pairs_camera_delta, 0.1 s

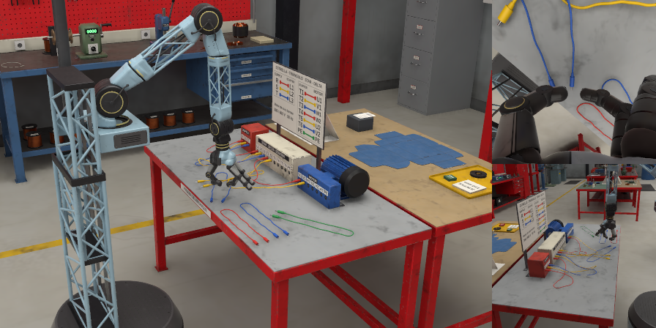R -97 96 2813, 3 93 37, 96 7 -26, 20, tips 0 -23 158, 30 122 159, 0 21 160, -30 125 157. Camera 1222, 0 -93 -38

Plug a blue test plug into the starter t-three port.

position x=+0 y=+5 z=+3 rotation rx=+0.1 ry=-0.2 rz=+0.0 grip=-1 thumb thumb_x=+0 thumb_y=+0 thumb_z=+0 index index_x=+0 index_y=+3 index_z=-3 middle middle_x=+0 middle_y=+0 middle_z=+0 ring ring_x=+0 ring_y=+0 ring_z=+0
